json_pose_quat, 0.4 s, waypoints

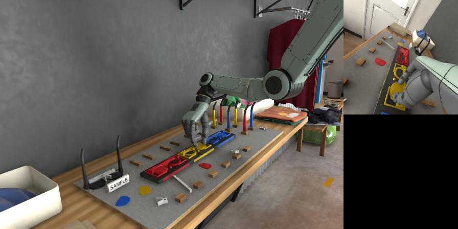R 552 177 53, -15 -2 -99, -19 98 1, 15, tips 19 31 149, 21 77 150, 8 54 77, -13 51 68. Base. Camera -265 715 436, 86 -44 -26, -47 -88 -5
{"arm": {"position": [0.552, 0.177, 0.053], "rotation": [0.075, 0.095, -0.993, 0.004], "gripper": 0.015, "thumb": [0.019, 0.031, 0.149], "index": [0.021, 0.077, 0.150], "middle": [0.008, 0.054, 0.077], "ring": [-0.013, 0.051, 0.068]}, "base": [0.000, 0.000, 0.000]}

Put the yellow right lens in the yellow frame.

{"arm": {"gripper": 0.017, "index": [0.020, 0.082, 0.150], "middle": [0.008, 0.053, 0.088], "ring": [-0.013, 0.048, 0.079]}}
